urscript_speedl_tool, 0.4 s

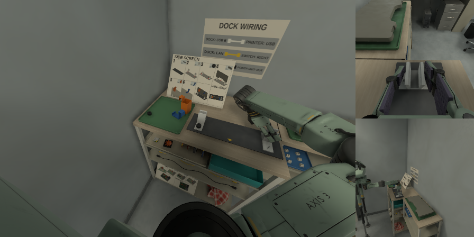R 457 439 370, 68 67 -31, -40 -1 -92, 47. Base. Head 23 42. Camera 1346, 0 68 74, 100 0 0

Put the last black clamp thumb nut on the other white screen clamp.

speedl(in_tool([0.037, 0.003, -0.141, 0.08, -0.03, -0.12]), a=5)
rq_move(155)
set_base([0.000, 0.000, 0.000])
set_head([0.00, 0.00])
